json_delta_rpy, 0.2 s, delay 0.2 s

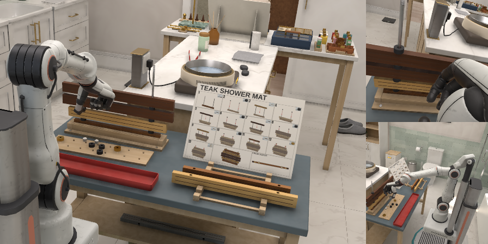R 582 135 151, 11 33 -94, 95 -31 0, 17, tips 24 40 154, 24 94 157, 9 62 105, -14 57 94, -30 55 85. Base. Camera -881 -625 856, 88 23 -41, 28 -96 7

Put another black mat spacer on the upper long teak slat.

{"arm": {"position": {"x": -8.6, "y": -15.3, "z": -32.0}, "rotation": {"roll": 0.2, "pitch": -0.2, "yaw": -6.8}}}
